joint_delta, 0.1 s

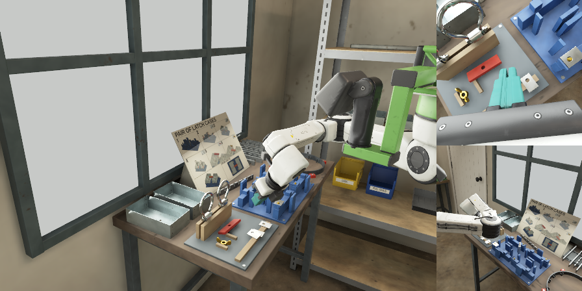R joints 34 85 -92 126 -131 99 100, 757 128 115, 58 -11 -81, -18 -98 1, 2. Torso joints 372. Base. Camera 185 841 630, 69 -64 -34, -67 -74 2

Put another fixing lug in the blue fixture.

R491494505462554486451520 B500500500
